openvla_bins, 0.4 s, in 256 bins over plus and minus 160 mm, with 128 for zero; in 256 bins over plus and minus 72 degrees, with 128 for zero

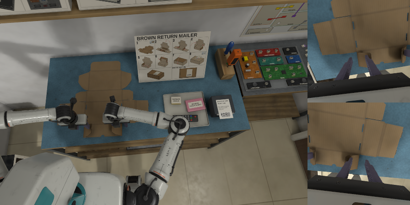R -185 127 1121, 0 35 94, 100 -5 2, 50. L -399 137 1115, -1 35 94, 100 -5 3, 50. Base. Camera 1141, 1 -35 -94

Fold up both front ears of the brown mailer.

119 135 145 128 128 128 99 137 135 145 128 128 128 101 128 128 128
